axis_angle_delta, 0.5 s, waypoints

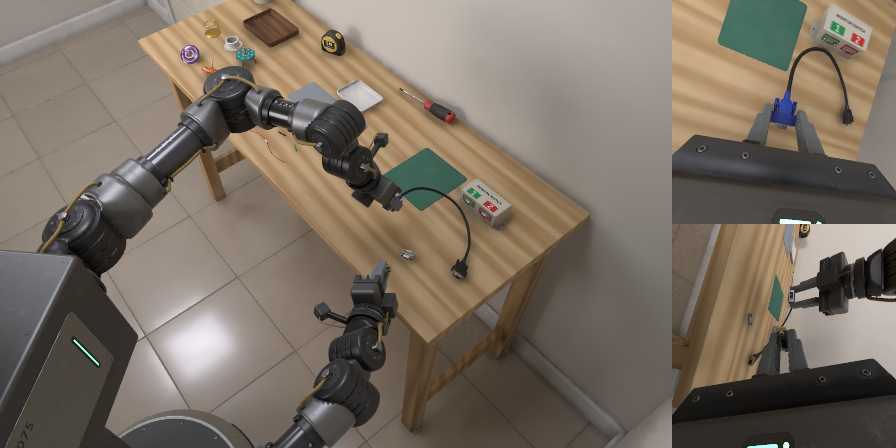R 563 363 133, 12 96 -26, -22 28 93, 12. L 565 557 113, 38 29 -88, 77 -63 13, 33. Camera 606 -215 1049, -13 59 -79, 99 13 -6

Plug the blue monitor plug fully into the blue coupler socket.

right position: 0.0 0.0 0.0; gripper: 0.0
left position: 0.1 -10.6 1.4; rotation: -0.37 -0.05 0.93 32.0; gripper: 0.0
